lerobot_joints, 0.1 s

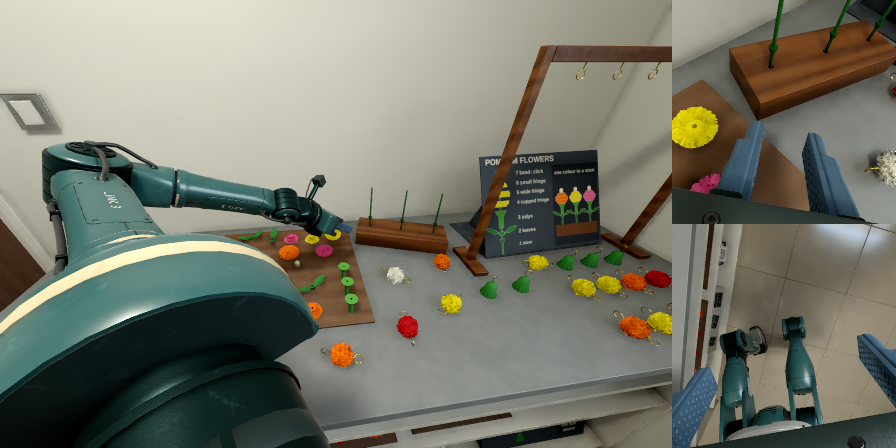R joints 144 35 -112 97 -47 97 -123, 388 -151 374, 0 0 -100, 0 -100 0, 110. L joints 57 107 -81 111 -123 14 40, 436 542 118, 81 7 -59, 10 -100 2, 31. Torso joints 347. Base. Head 55 32. Camera 81 73 497, 49 69 -54, 82 -58 0
{"right_j1.pos": 143.5, "right_j2.pos": 34.8, "right_j3.pos": -111.6, "right_j4.pos": 97.2, "right_j5.pos": -46.6, "right_j6.pos": 97.1, "right_j7.pos": -123.3, "right_grip.pos": 100, "left_j1.pos": 57.2, "left_j2.pos": 106.5, "left_j3.pos": -80.9, "left_j4.pos": 110.8, "left_j5.pos": -122.9, "left_j6.pos": 14.4, "left_j7.pos": 39.7, "left_grip.pos": 28, "t1.pos": 347.4, "forward.pos": 0.0, "left.pos": 0.0, "turn_left.pos": 0.0, "pan.pos": 54.7, "tilt.pos": 32.4}

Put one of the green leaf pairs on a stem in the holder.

{"right_j1.pos": 143.5, "right_j2.pos": 34.8, "right_j3.pos": -111.6, "right_j4.pos": 97.2, "right_j5.pos": -46.6, "right_j6.pos": 97.1, "right_j7.pos": -123.3, "right_grip.pos": 100, "left_j1.pos": 54.7, "left_j2.pos": 112.5, "left_j3.pos": -81.8, "left_j4.pos": 118.8, "left_j5.pos": -120.7, "left_j6.pos": 17.7, "left_j7.pos": 38.9, "left_grip.pos": 28, "t1.pos": 347.6, "forward.pos": 0.1, "left.pos": 0.1, "turn_left.pos": 0.0, "pan.pos": 54.7, "tilt.pos": 32.4}
